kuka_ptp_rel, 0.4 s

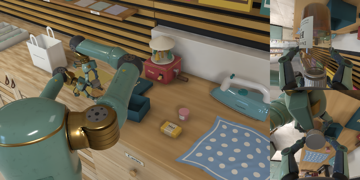R joints 96 28 -88 79 89 -105 77, 450 -124 213, -8 -17 -98, 90 -43 0, 32, tips 0 -21 96, 0 22 96. L joints 56 -13 -18 48 -111 94 12, 444 -134 159, -30 -83 -47, 94 -34 0, 51, tips 0 32 96, 0 -30 96. Torso joints 464. Camera -536 -250 877, 80 -3 -59, -10 -99 -8

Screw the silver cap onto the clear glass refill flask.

R: PTP_REL {A1 -0.34, A2 1.72, A3 0.98, A4 1.80, A5 0.27, A6 1.31, A7 -0.91}
R: GRIP(16.6)
L: PTP_REL {A1 -0.24, A2 -0.10, A3 0.81, A4 -0.90, A5 1.10, A6 -0.27, A7 -1.26}
L: GRIP(36.4)
